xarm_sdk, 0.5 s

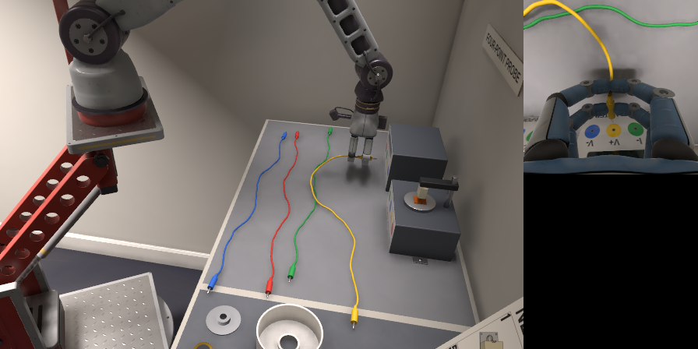R 769 -199 48, -1 0 -100, 58 82 0, 0, tips 19 -6 130, 18 7 130, -18 10 129, -18 -11 129. Base. Camera 172 -1034 675, 30 77 -56, 94 -35 1
arm.set_servo_cartesian([769.4, -199.3, 47.8, -179.8, -0.6, 144.8])
arm.set_gripper_position(0)
arm.move_thumb(18.5, -6.4, 130.1)
arm.move_index(18.4, 6.6, 130.1)
arm.move_middle(-18.4, 10.3, 128.7)
arm.move_ring(-18.4, -10.5, 128.9)
base.move(0.0, 0.0, 0.0)

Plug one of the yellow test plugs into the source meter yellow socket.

arm.set_servo_cartesian([775.0, -202.4, 39.5, -179.9, -0.4, 145.0])
arm.move_thumb(18.5, 12.6, 115.1)
arm.move_index(18.4, -21.7, 106.5)
arm.move_middle(-18.4, -15.5, 109.2)
arm.move_ring(-18.4, 16.1, 108.7)
